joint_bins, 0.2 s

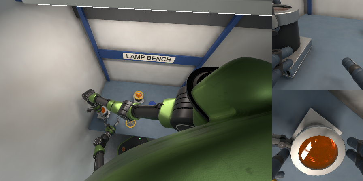R joints -35 34 51 20 -114 36, 505 111 119, 8 0 -100, 100 4 8, 99, tips 0 -59 146, 12 58 146, -12 58 146. L joints -6 -22 80 92 -56 -17, 414 56 54, 87 -38 -32, -41 -91 -4, 86, tips 0 52 146, 12 -51 146, -12 -51 147. Torso joints 781. Base. Camera 92 -32 953, 46 -26 -85, -49 -87 0

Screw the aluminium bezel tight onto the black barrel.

128 128 128 128 128 128 200 128 128 128 128 128 128 128 128 128 128 128 128 128 128 128 144 128 128 128 128 128 128 128 128 128 128 128 128 128
